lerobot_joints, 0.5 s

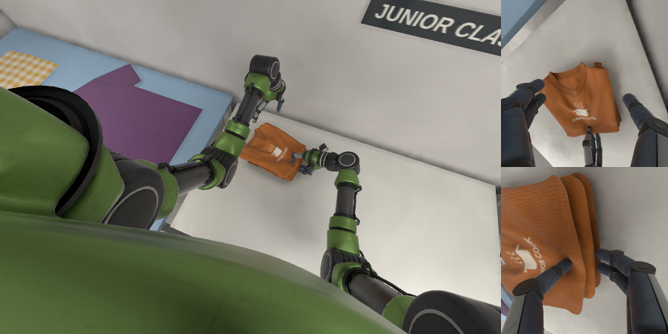R joints -6 5 83 63 -74 96, 523 -25 49, 7 39 -92, -17 -90 -40, 35, tips 0 -27 146, 12 25 147, -12 26 146. L joints -3 26 85 15 -86 150, 637 173 177, -16 11 -98, 79 -58 -19, 114, tips 0 66 145, 12 -65 146, -12 -65 147. Torso joints 701. Base. Camera 89 22 883, 38 15 -91, 38 -93 0
{"right_j1.pos": -6.2, "right_j2.pos": 5.5, "right_j3.pos": 83.2, "right_j4.pos": 62.6, "right_j5.pos": -74.2, "right_j6.pos": 96.5, "right_grip.pos": 28, "right_thumb_x.pos": 0.0, "right_thumb_y.pos": -27.2, "right_thumb_z.pos": 146.0, "right_index_x.pos": 11.5, "right_index_y.pos": 25.0, "right_index_z.pos": 146.6, "right_middle_x.pos": -11.5, "right_middle_y.pos": 25.6, "right_middle_z.pos": 146.4, "left_j1.pos": -3.4, "left_j2.pos": 26.4, "left_j3.pos": 84.6, "left_j4.pos": 15.2, "left_j5.pos": -86.2, "left_j6.pos": 149.6, "left_grip.pos": 90, "left_thumb_x.pos": 0.0, "left_thumb_y.pos": 66.3, "left_thumb_z.pos": 145.4, "left_index_x.pos": 11.5, "left_index_y.pos": -64.7, "left_index_z.pos": 146.3, "left_middle_x.pos": -11.5, "left_middle_y.pos": -64.6, "left_middle_z.pos": 147.0, "t1.pos": 700.8, "forward.pos": 0.0, "left.pos": 0.0, "turn_left.pos": 0.0}

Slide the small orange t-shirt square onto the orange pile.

{"right_j1.pos": -3.4, "right_j2.pos": 5.1, "right_j3.pos": 80.9, "right_j4.pos": 68.8, "right_j5.pos": -75.4, "right_j6.pos": 91.6, "right_grip.pos": 21, "right_thumb_x.pos": 0.0, "right_thumb_y.pos": -21.2, "right_thumb_z.pos": 144.3, "right_index_x.pos": 11.5, "right_index_y.pos": 19.2, "right_index_z.pos": 145.8, "right_middle_x.pos": -11.5, "right_middle_y.pos": 19.6, "right_middle_z.pos": 145.6, "left_j1.pos": -3.4, "left_j2.pos": 26.4, "left_j3.pos": 84.6, "left_j4.pos": 15.2, "left_j5.pos": -86.2, "left_j6.pos": 149.7, "left_grip.pos": 90, "left_thumb_x.pos": 0.0, "left_thumb_y.pos": 65.4, "left_thumb_z.pos": 145.6, "left_index_x.pos": 11.5, "left_index_y.pos": -64.0, "left_index_z.pos": 146.3, "left_middle_x.pos": -11.5, "left_middle_y.pos": -64.7, "left_middle_z.pos": 146.5, "t1.pos": 700.8, "forward.pos": -0.1, "left.pos": -0.1, "turn_left.pos": 0.0}
